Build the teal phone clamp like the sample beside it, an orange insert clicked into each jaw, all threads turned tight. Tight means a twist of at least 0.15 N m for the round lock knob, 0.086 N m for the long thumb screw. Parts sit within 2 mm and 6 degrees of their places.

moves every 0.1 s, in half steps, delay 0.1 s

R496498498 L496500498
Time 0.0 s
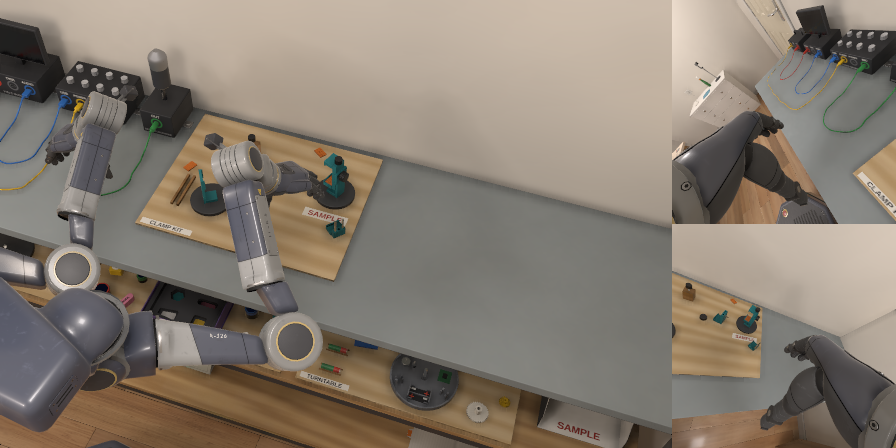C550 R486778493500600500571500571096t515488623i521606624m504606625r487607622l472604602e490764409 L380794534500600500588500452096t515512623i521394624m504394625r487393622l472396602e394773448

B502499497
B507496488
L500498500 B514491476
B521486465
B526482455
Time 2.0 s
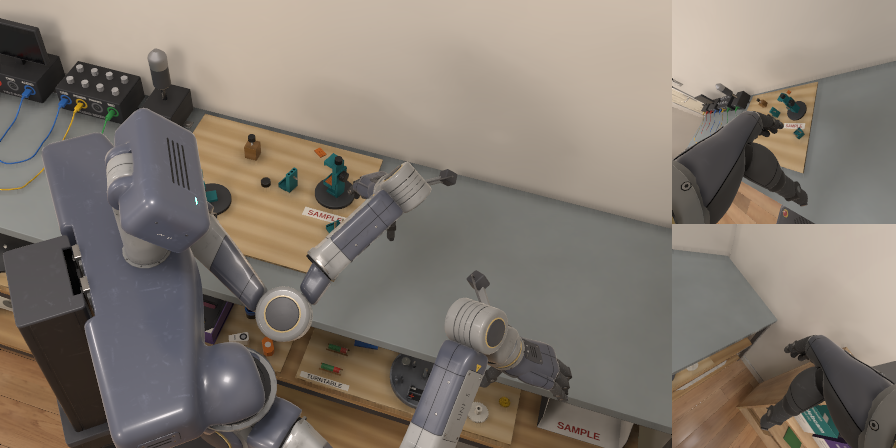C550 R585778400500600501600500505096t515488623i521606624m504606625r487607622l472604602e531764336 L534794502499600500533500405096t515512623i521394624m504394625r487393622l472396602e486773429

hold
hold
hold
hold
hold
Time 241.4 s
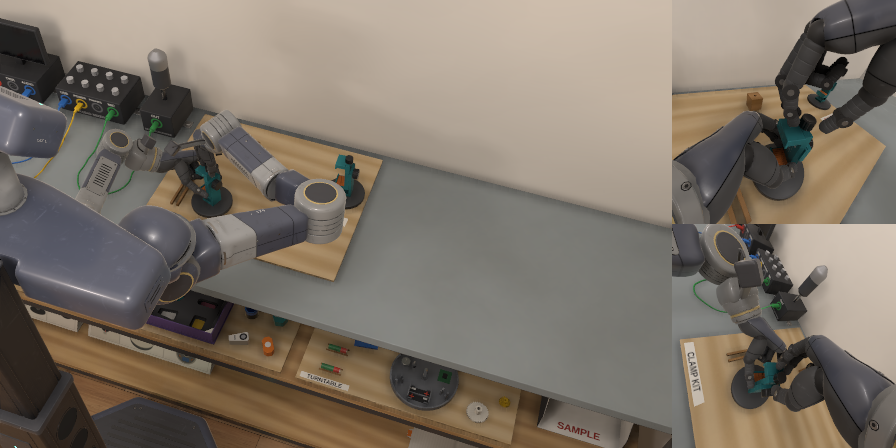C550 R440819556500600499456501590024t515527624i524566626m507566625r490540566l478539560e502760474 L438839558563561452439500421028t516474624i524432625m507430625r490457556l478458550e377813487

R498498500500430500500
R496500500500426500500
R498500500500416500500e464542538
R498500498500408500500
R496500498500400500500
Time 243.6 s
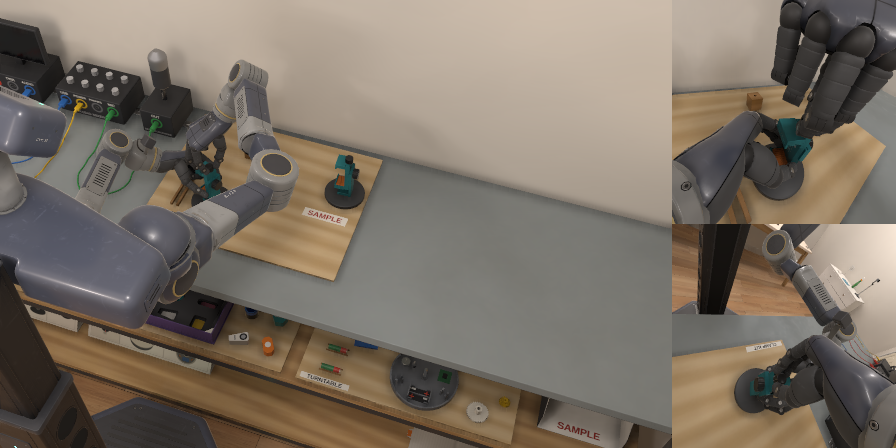C550 R440819556500600499408500460013t516532625i525557626m506561626r490540566l478539560e479766497 L438839558563561452439500421028t516474624i524432625m507430625r490457556l478458550e377813487

hold
Rr500500497l501500497
R498498498502520500500r500500497l501501497
R498498498502550500500r500500497e545512466
R500500498500574500500r500500497l500500498
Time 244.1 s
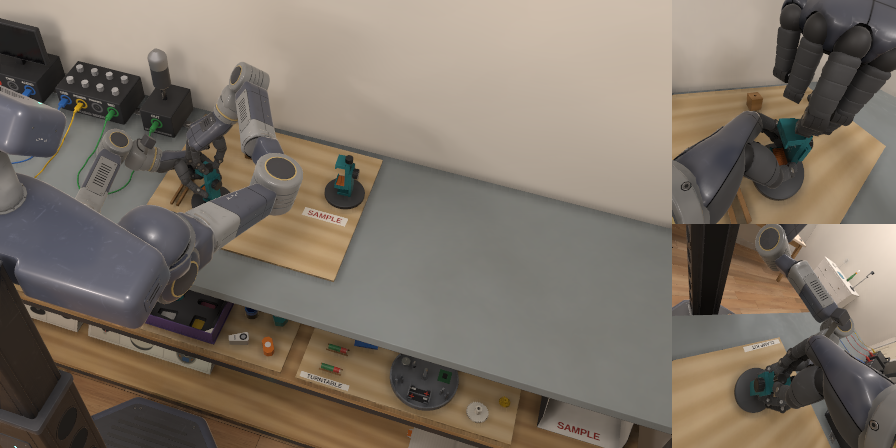C550 R440819556500600500406500466011t515533624i524557626m506560626r490540562l479539556e481767496 L438839558563561452439500421028t516474624i524432625m507430625r490457556l478458550e377813487

R500500500500592500500t501510497i499495498m500494497r500500497l500500498e565516431
R500498500500600500500t501511497i499494498m500493497l500500498
R502498500500598500500t501513496r500501498l500501498
R500498500502592500500i499493497m499492496e538486450
R500498500502584500500l500501499
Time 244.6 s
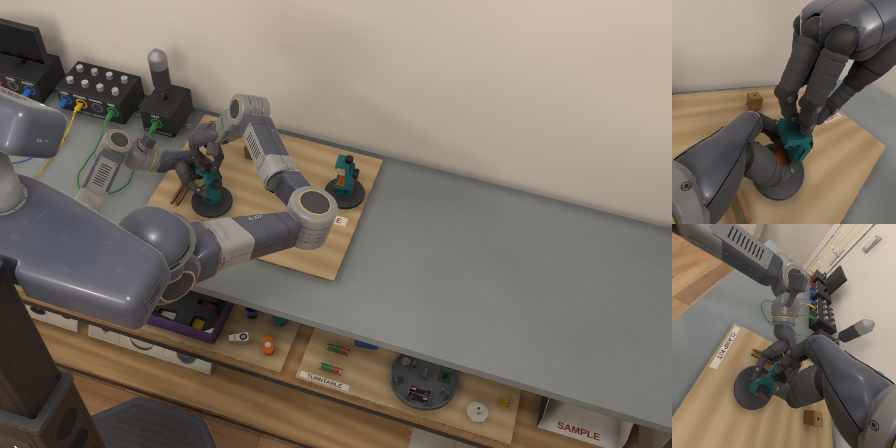C550 R440819556500600499416501555011t515534624i524558626m507561626r490541558l479540552e497770478 L438839558563561452439500421028t516474624i524432625m507430625r490457556l478458550e377813487

R500498498500578500500r499501499l500501499
R500498500500574498500e508482496
R502498500500574498500
R502498498500578498500r500502499l500501500
R500498500500584498500t501510497m500493497
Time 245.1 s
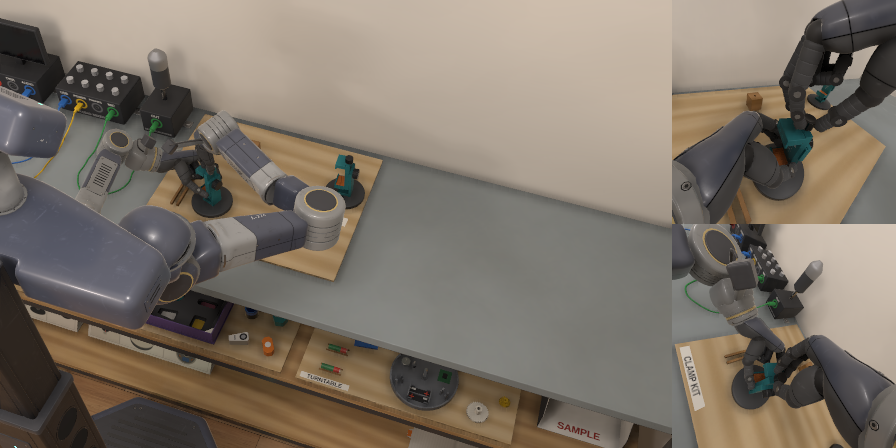C550 R440819556499600499468501595010t515534624i525557625m506560625r490542556l478541551e501765474 L438839558563561452439500421028t516474624i524432625m507430625r490457556l478458550e377813487

R500498500500592498500t501511497m500492497
R502498500500598498500t501510497m500493497e451510562
R502498500500602498500
R500498498500606498500t500507498i498495499m500494498e425512571
R500498498500600498500t500508498m500495498
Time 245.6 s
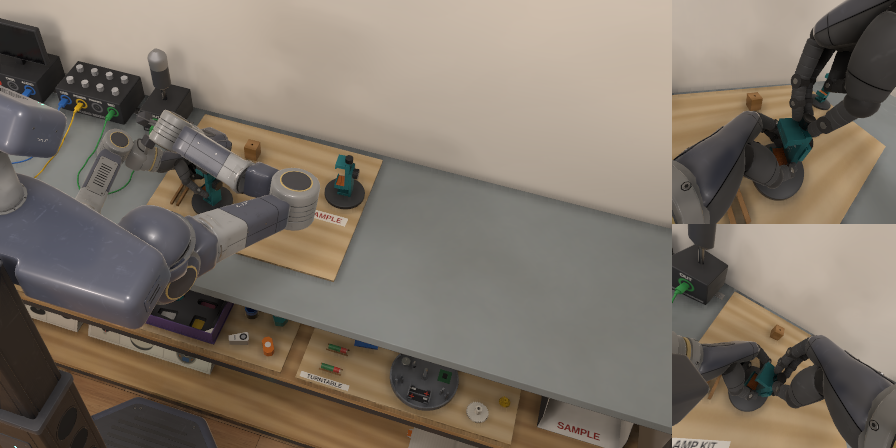C550 R440819557499600500561501579010t516533624i525557625m506560625r490543556l478542551e490768488 L438839558563561452439500421028t516474624i524432625m507430625r490457556l478458550e377813487

R500498496500586498500 Lt500480494m499510497
R502498494500564500500e449506532
R502498494500534500500
Rt500511497i499494498
Rt500512496i498493497m500494497
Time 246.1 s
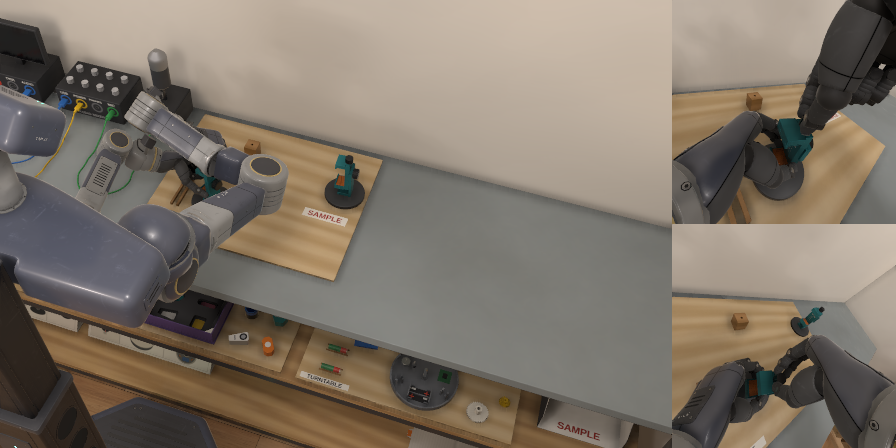C550 R440819557499600501595501531011t516533624i524557626m506560625r490543556l478542551e475770499 L438839558563561451439500421028t516474624i524432625m507430625r490457556l478458550e377812486

Rt500513496m500493497
Rt500509497i499496498m500496498
Rt500502500i500499500m500499500
Rt500499500i500501500m500501500
Rt500497500i500502500m500503500
Rt500497500i500503500m500504500
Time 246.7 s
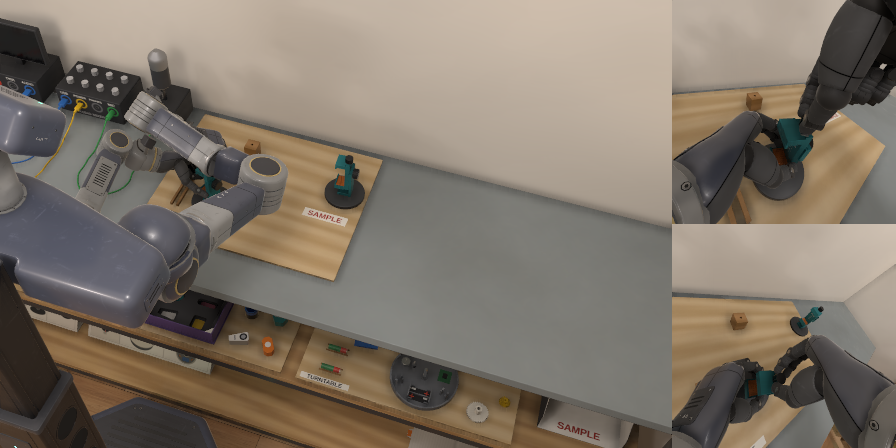C550 R440819557499600500595500531014t516531625i524559626m507561626r490543556l478542551e475771499 L438839558563561452439500421028t516474624i524432625m507430625r490457556l478458550e377813486

Rt499495500i500506500m500505500r500499501l500500501
Ri499508500r500498504l501498503
Rt499499500i499505500r500499503l501497504
Rr500499506l500499504
Rl500500503
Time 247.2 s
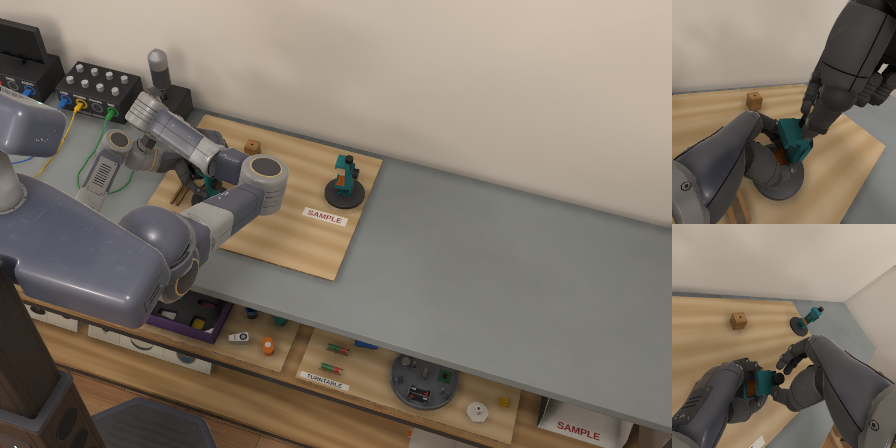C550 R440819556499600500595500531025t515527625i524567626m507566625r490542559l479540554e475770499 L438839558563561452439500421028t516474624i524432625m506430625r490457556l478458550e377813486

R498500500500490500500i500499500l500500503
R498500500500466500500r500500502
R498498498500438500500r500500502l500500502
R500498498500416500500e566484455
R500500498500402500500r500500501l501500501
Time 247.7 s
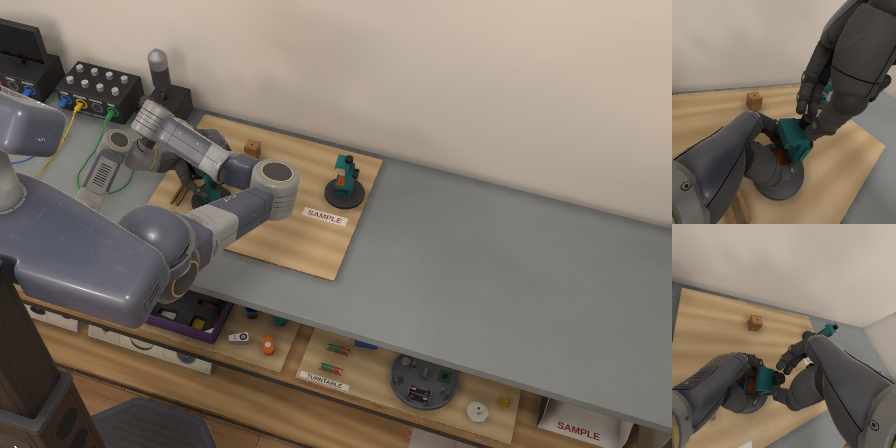C550 R440819557499600500579501562024t515527625i523566626m507566625r490541565l478540558e481770495 L438839558563561452439500421028t516474624i524432625m506430625r490457556l478458550e377813486

R498500498500396500500r500499501e575484431
R498498498500398500500l501499501
R498498498500406502500e551486438
R498500500500410502500e538470454
R498498500500418502500
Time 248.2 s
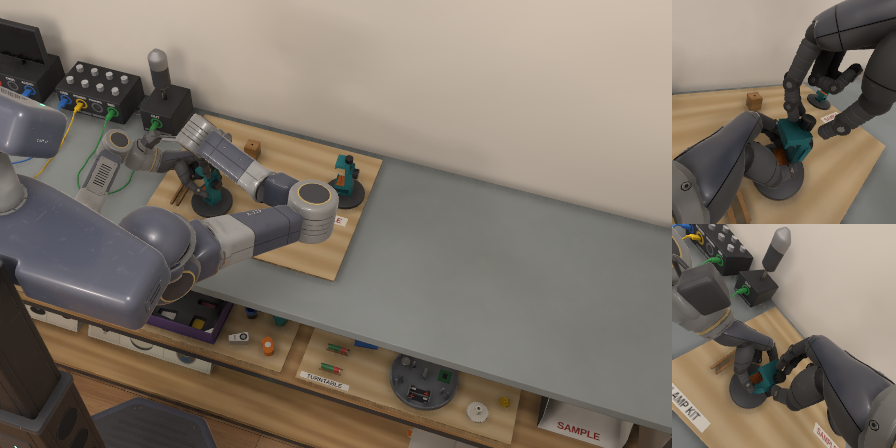C550 R440819556500600499496501600024t515527625i523566626m507566625r490540566l479539560e498765478 L438839558563561452439500421028t516474624i524432625m506430625r490457556l478458550e377813487

R498498500500426502500
R498496502502428502500
R500498502502428502500
R498500500500426500500
R496500498500420500500e475522531
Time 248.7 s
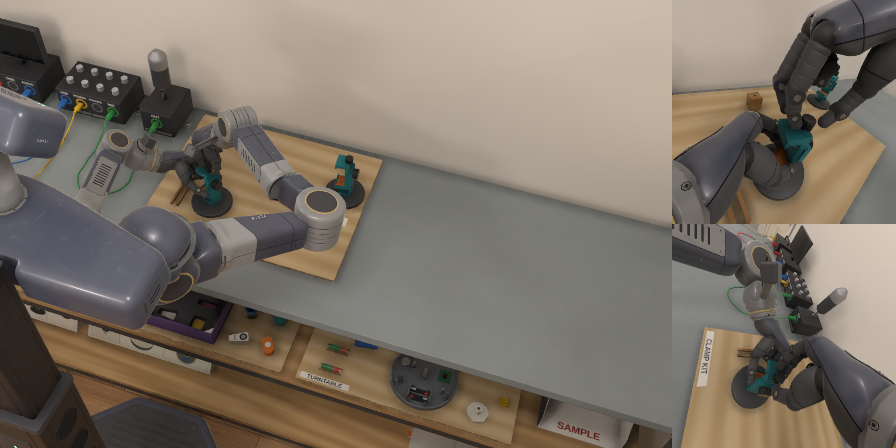C550 R440819557500600499437500578024t515527625i523566626m507566625r490540566l479539560e501765474 L438839558563561452439500421028t516474624i524432625m506430625r490457556l478458550e377813487

R496498498500412500500
R498498498500404500500
R496500498502398500500e437492577
R496500500502404500500
R498498500500418500500e431472567
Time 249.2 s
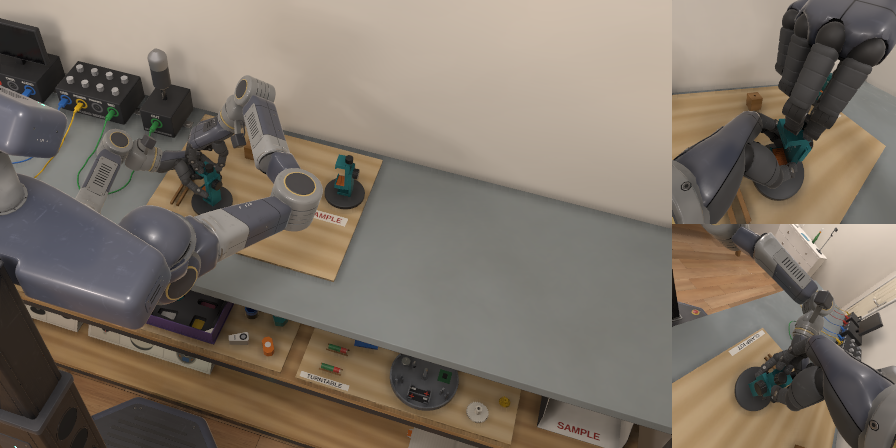C550 R440819556500600500400500493024t515527625i523566626m507566625r490540566l479539560e490768487 L438839558563561452439500421028t516474624i524432625m506430625r490457556l478458550e377813487

R498498498500444500500
R500498498500476500500
R500500498500494498500
hold
hold
